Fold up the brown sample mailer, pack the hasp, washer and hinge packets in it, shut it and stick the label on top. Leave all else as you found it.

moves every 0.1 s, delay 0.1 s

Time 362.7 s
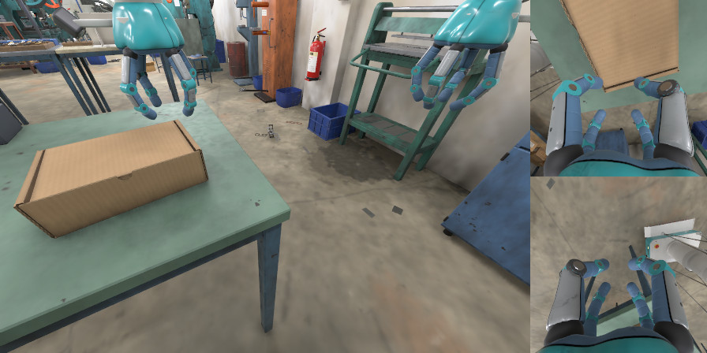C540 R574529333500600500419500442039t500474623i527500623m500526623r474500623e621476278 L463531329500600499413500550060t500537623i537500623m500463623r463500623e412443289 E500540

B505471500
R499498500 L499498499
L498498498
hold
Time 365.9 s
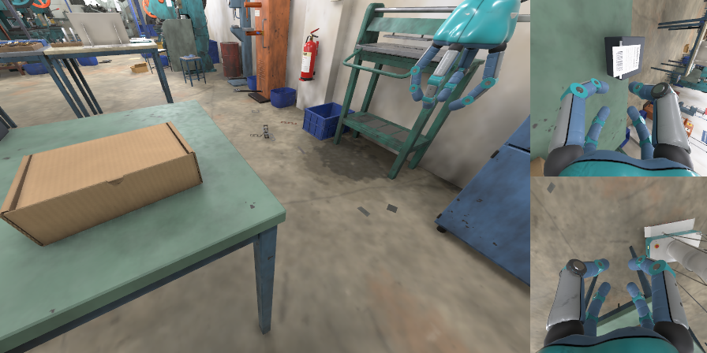C540 R574529333500600500418500442039t500474623i527500623m500526623r474500623e621476278 L330525328466571562414450510042t500528623i527500623m500472623r472500623e358449233 E500540

L477526535e509521547
L487521523500500501500
hold
hold
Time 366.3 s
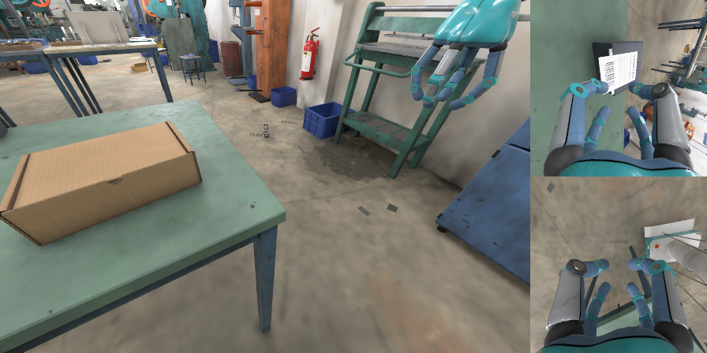C540 R574529333500600500418500442039t500474623i527500623m500526623r474500623e621476278 L324533337466571562414450510042t500528623i527500623m500472623r472500623e360455245 E500540

L501497498501500500500
hold
L500500500
L500501498t500501500i501500500m500499500r499500500
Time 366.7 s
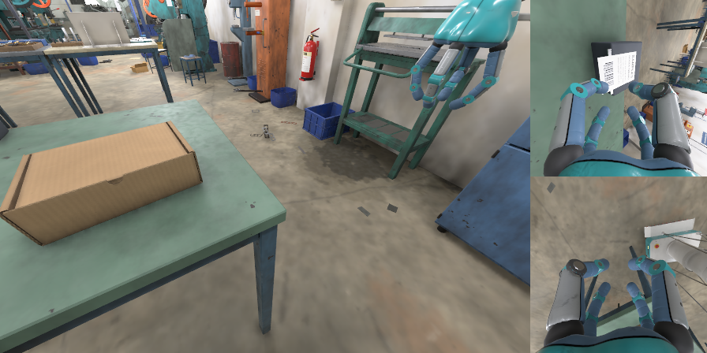C540 R574529333500600500418500442039t500474623i527500623m500526623r474500623e621476278 L324532337466570562414450509042t500528623i527500623m500472623r472500623e360455245 E500540

L498512496
L497525496
L496527497
L496522498
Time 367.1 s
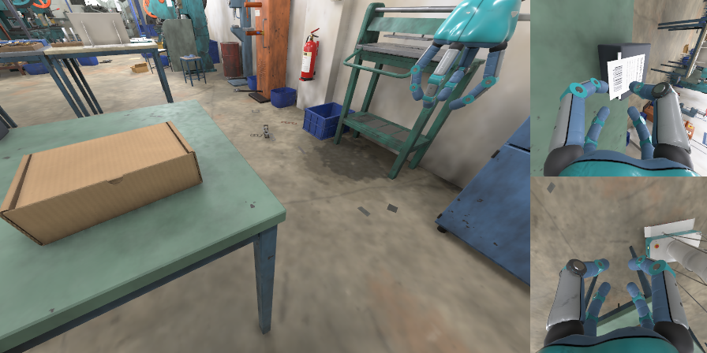C540 R574529333500600500418500442039t500474623i527500623m500526623r474500623e621476278 L323541336466570562414450509044t500528623i528500623m500471623r472500623e360460247 E500540

L497515500500500500500
L497511503
L496507506
L496504507t500499500m500501500r501500500
